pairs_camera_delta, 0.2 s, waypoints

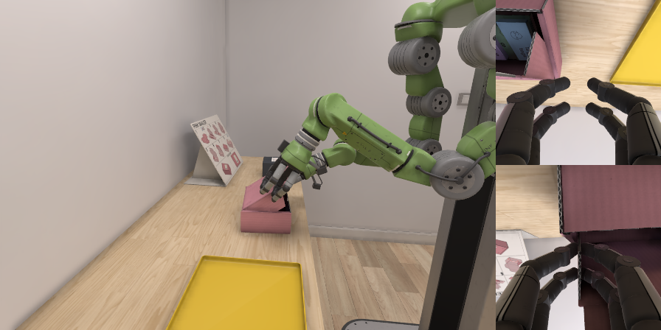R 98 52 1025, -91 39 16, -7 23 -97, 0, tips 18 -5 146, 18 8 146, -18 7 146, -18 -6 146. L 59 69 773, -55 80 24, -5 26 -96, 20, tips 18 18 146, 18 -18 147, -18 -18 147, -18 18 147. Base. Camera 418, 1 -96 -26

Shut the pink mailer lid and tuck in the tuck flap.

R: position x=+0 y=+0 z=+0 rotation rx=-0.1 ry=+0.0 rz=+0.2 thumb thumb_x=+0 thumb_y=+22 thumb_z=-13 index index_x=+0 index_y=-28 index_z=-17 middle middle_x=+0 middle_y=-31 middle_z=-20 ring ring_x=+0 ring_y=+30 ring_z=-19 | L: position x=-25 y=-12 z=+17 rotation rx=-0.5 ry=+2.3 rz=-8.6 grip=+1 index index_x=+0 index_y=+0 index_z=+0 middle middle_x=+0 middle_y=+0 middle_z=+0 ring ring_x=+0 ring_y=+0 ring_z=+0 | base forward=+0 left=+0 turn_left=+0.0
